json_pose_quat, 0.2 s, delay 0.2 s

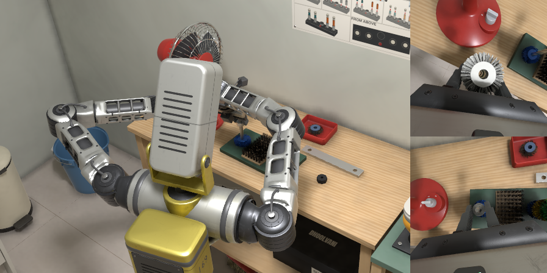R 572 88 112, 50 -5 -87, -11 -99 0, 27. L 481 255 88, 50 -1 -87, -1 -100 0, 56. Base. Camera -787 -562 1247, 68 40 -62, 42 -90 -11
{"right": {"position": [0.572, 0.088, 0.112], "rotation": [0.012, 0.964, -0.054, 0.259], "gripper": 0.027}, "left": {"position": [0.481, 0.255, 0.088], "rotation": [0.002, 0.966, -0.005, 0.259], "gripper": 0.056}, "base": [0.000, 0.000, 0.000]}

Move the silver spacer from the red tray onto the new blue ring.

{"right": {"position": [0.572, 0.088, 0.058], "gripper": 0.000}, "left": {"gripper": 0.046}}
